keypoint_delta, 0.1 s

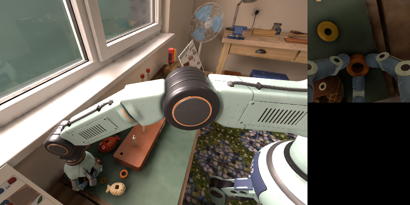R -263 567 241, -6 100 0, -95 -6 -32, 25, tips 0 -22 146, 18 9 146, -17 10 146. Base. Camera 592, -1 63 78, 100 1 0

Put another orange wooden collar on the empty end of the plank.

R504479503486500494514502503t500509496i487493493m513493493
